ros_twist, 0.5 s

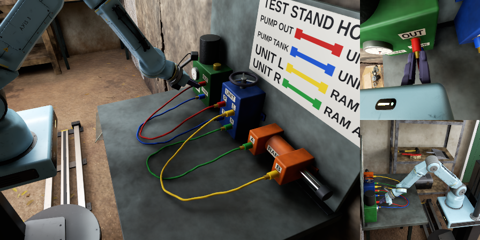R 705 -4 104, 81 0 -59, 0 -100 0, 9. Base. Camera 372 -734 551, 27 75 -60, 93 -36 -2

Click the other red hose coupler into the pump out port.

twist: {linear: {x: -0.004, y: -0.001, z: 0.002}, angular: {x: 0.00, y: 0.01, z: 0.00}}
gripper: {position: 0.022}
cmd_vel: {linear: {x: 0.000, y: 0.000}, angular: {z: 0.000}}
